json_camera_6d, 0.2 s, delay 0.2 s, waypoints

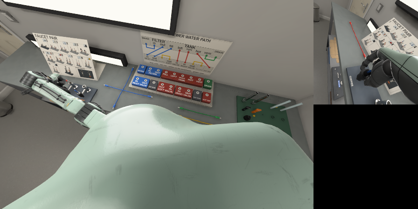R -685 -115 763, 0 41 91, -50 -79 35, 8, tips 2 37 149, 36 75 151, 8 53 87, -13 49 78. Base. Camera 1641, 0 -41 -91
{"arm": {"position": [-0.685, -0.115, 0.763], "rotation": [-0.867, 0.455, -0.205, -0.499, -0.793, 0.350], "gripper": 0.008, "thumb": [0.002, 0.037, 0.149], "index": [0.036, 0.075, 0.151], "middle": [0.008, 0.053, 0.087], "ring": [-0.013, 0.049, 0.078]}, "base": [0.000, 0.000, 0.000]}

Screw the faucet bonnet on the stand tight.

{"arm": {"position": [-0.685, -0.115, 0.764], "rotation": [-0.867, 0.454, -0.203, -0.498, -0.793, 0.351], "gripper": 0.001, "thumb": [0.020, 0.038, 0.148], "index": [0.022, 0.074, 0.149], "middle": [0.008, 0.053, 0.087], "ring": [-0.013, 0.049, 0.077]}, "base": [0.000, 0.000, 0.001]}
